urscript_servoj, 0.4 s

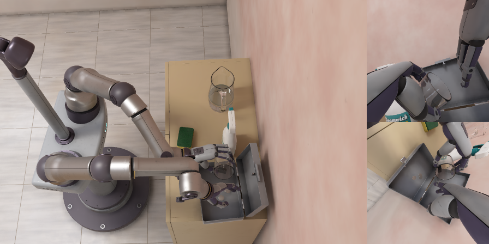R joints -7 44 58 -20 47 -89, 721 -298 199, 54 -51 -67, 20 85 -49, 64, tips 16 77 120, 34 159 105, 6 155 125, -21 147 119. L joints -39 65 66 68 -58 -44, 701 -105 151, 71 -8 -70, -66 -40 -63, 68, tips 17 -6 137, 26 -90 138, 6 -90 138, -15 -90 133. Camera 678 -690 1735, -9 43 -90, 99 13 -4
servoj([-0.1214, 0.7652, 1.0106, -0.3499, 0.8287, -1.5509]) # right
rq_move(102) # right
set_thumb([0.016, 0.077, 0.120]) # right
set_index([0.034, 0.159, 0.105]) # right
set_middle([0.006, 0.155, 0.125]) # right
set_ring([-0.021, 0.147, 0.119]) # right
servoj([-0.6778, 1.1306, 1.1535, 1.1853, -1.0126, -0.7754]) # left
rq_move(91) # left
set_thumb([0.017, -0.006, 0.137]) # left
set_index([0.026, -0.090, 0.138]) # left
set_middle([0.006, -0.090, 0.138]) # left
set_ring([-0.015, -0.090, 0.133]) # left

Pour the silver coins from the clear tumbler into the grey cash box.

servoj([-0.0844, 0.8754, 0.6270, -0.1664, 1.1205, -1.7640]) # right
rq_move(101) # right
set_middle([0.005, 0.155, 0.125]) # right
set_ring([-0.020, 0.147, 0.119]) # right
servoj([-0.6720, 1.1066, 1.1845, 1.1708, -0.9958, -0.6773]) # left
rq_move(126) # left
set_thumb([0.017, -0.028, 0.136]) # left
set_index([0.027, -0.080, 0.138]) # left
set_middle([0.005, -0.083, 0.137]) # left
set_ring([-0.017, -0.087, 0.134]) # left
